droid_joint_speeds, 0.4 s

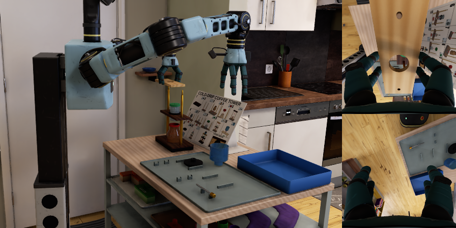R joints 122 40 -109 80 113 -97 -53, 525 -230 1282, 0 0 -100, 0 100 0, 112, tips 19 -66 131, 19 66 131, -19 66 131, -19 -66 131. L joints 87 79 -76 69 -94 101 5, 443 579 1177, 0 -1 -100, 97 26 0, 74, tips 19 45 131, 19 -45 131, -19 -45 131, -19 45 131. Torso joints 853. Base. Camera 84 -1536 1509, 17 96 -23, 99 -17 3

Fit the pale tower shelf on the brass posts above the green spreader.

[0.01, 0.00, 0.00, 0.01, 0.00, 0.00, 0.01, 0.00, 0.000, 0.000, 0.000, 0.000, 0.000, 0.000, 0.000, 0.000, 0.000, 0.000, 0.000, 0.000, -0.01, -0.15, -0.05, -0.15, -0.02, -0.08, -0.01, 0.47, 0.000, 0.000, 0.000, 0.000, 0.000, 0.000, 0.000, 0.000, 0.000, 0.000, 0.000, 0.000, 0.000, 0.000, 0.000, 0.000]
